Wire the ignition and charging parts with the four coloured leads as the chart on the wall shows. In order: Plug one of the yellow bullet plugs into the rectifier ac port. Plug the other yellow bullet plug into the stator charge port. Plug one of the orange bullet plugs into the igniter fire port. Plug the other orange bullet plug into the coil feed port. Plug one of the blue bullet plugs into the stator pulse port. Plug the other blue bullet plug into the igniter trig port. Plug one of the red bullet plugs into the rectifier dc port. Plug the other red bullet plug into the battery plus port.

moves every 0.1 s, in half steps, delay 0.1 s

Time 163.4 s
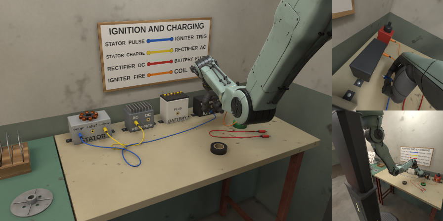C525 R551632529478597508591517539000t523543627i525566630m508554576r487552567e560574425

R492500521
R493498517
R491498513500502500500
R493498515500504500500
R493496515500506500500
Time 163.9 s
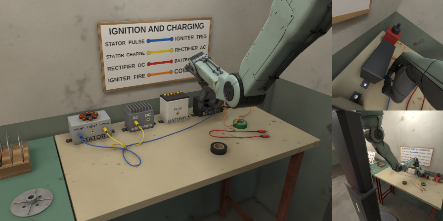C525 R549632534480598501590518539000t523543628i525566630m508554576r487552567e557568435

R491494515500506500500
R491494516
R493494517502502500500
R493494515502502500500
hold
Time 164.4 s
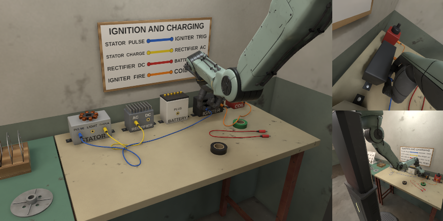C525 R548632536481598501592518535000t521543628i525566630m508554576r487552567e556565438

hold
R497496505502498500500
R499496504502494500500
R500498500502494500500
R503498496502494500500
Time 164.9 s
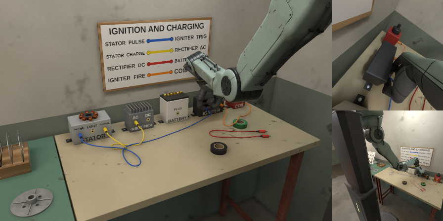C525 R548632536481598501591518537000t522543628i525566630m508554576r487552567e556566438

R503500496
R503500496500498500500
hold
hold
R501498496t501512494i503487492
Rt499500500i500499500
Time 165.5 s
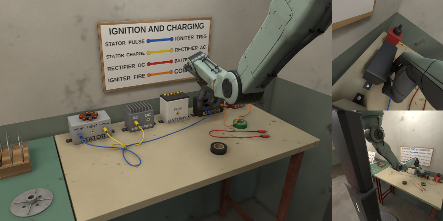C525 R548632536480598501590518540000t523543628i525566630m508554576r487552567e556567436

R503496496t500499500i500501500
R503494496
R501498496t500499499
R500500498i500501499
R505490495t500495500i499505500m500500501r500500501
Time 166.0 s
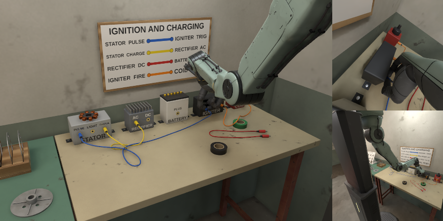C525 R548631535480598501590518539000t523541628i525568631m508554576r487552567e557567436

R513478486500502498500t500492501i499512500m500499506r500498505
R528470473500510498500t500490502i499512500m500498509r500499506
R545468460501520496500t499494501i499507500m500498509r500499506
R560472453501530494500t499498500m500500507r500499506
R568480446500540492500t500501500m500501505r500499506
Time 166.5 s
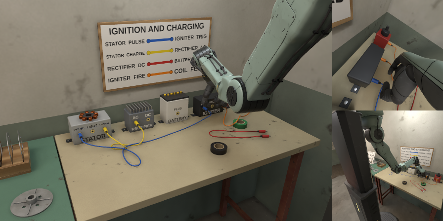C525 R556624528483598504594515530015t522532629i523580630m508552585r487550574e559571431

R570488447498550491500t500501500r500498505
R569494449498558489500
R567500450496562487500m500500501
R567502452496560489500
R567504452504552491500
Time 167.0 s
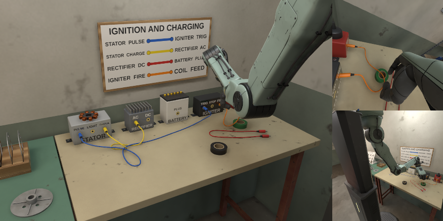C525 R576622515495599509598507479015t522533629i523580631m508553589r487548580e563573427

R569510449512544492500
R570518447511536494500
R567524448507532495500
R555528460503526496500
R540526473498518498500
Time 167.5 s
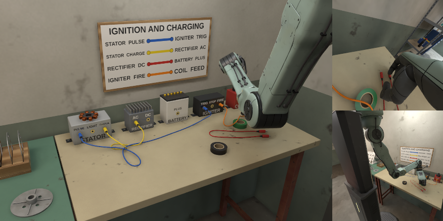C525 R595626501505598518584506446014t522533629i523580631m508553589r487548580e569577420

R524516484496510499500
R509508494
hold
R500500500
hold
hold
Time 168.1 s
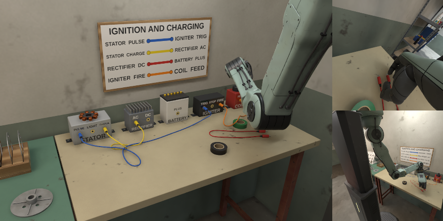C525 R600630498506599516580504440014t522533629i523580631m508553589r487548580e571578419

hold
Re500492500
R500502500e500482500
Re500476500
Re500472500
Re500466500
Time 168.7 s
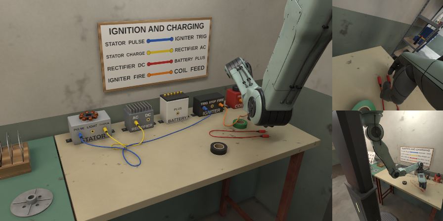C525 R600630499506599516580504440014t522533629i523580631m508553589r487548580e571575419

Re500462500
Re500460502
Re500460502
Re499462504
Re499466504
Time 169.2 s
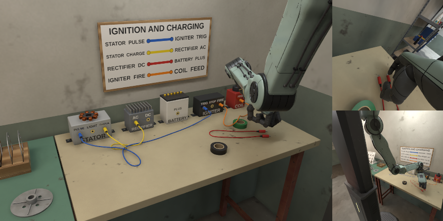C525 R600630498506599516580504440014t522533629i523580631m508553589r487548580e571564419

R498498500e499470504
Re500476502
R500498498
Re500492500
hold
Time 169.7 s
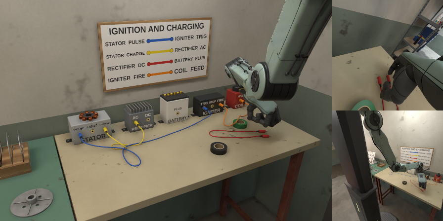C525 R600630498506599516580504440014t522533629i523580631m508553589r487548580e571557420

hold
hold
hold
R500500500498502500500
R500500500496504501500
R500502502492506500500
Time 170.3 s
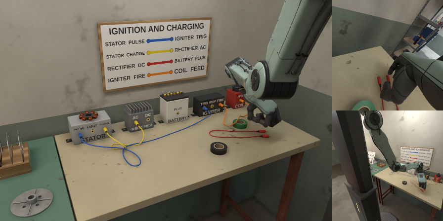C525 R600630498507599515580504440014t522533629i523580631m508553589r487548580e571556420

R500504502487510502500
R500504502485510501500
R500502502485510501500
R500502500489508502500
R500500500
